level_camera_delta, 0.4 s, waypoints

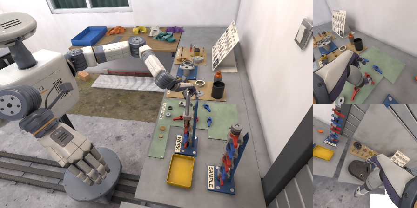R -221 429 258, 0 100 0, 88 0 -48, 96, tips 15 -12 123, 21 106 124, 4 106 125, -13 107 122, -28 104 102. L 145 660 737, 40 87 -30, -61 0 -79, 30, tips 15 -16 124, 15 -78 125, 6 -43 74, -10 -40 66, -21 -39 60. Camera 833, -6 67 74, 100 9 0

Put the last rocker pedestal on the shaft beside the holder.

R500500500 L418422406500506500500t500500500i500499500m500500499r500500500l500500500
